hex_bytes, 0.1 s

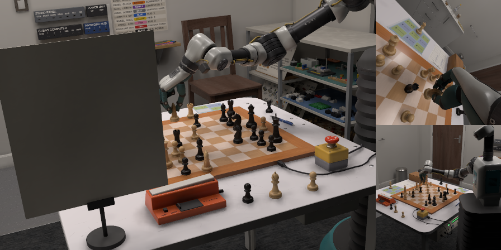R -81 455 1473, -4 98 20, -97 1 -22, 7, tips 16 34 124, 24 58 126, 7 54 126, -10 42 56, -22 42 51. Base. Camera 591, -2 33 94, 100 7 0

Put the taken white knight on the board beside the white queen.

8078298017CB7F2726FFF800800800800800800800800800800800800800800800800800800
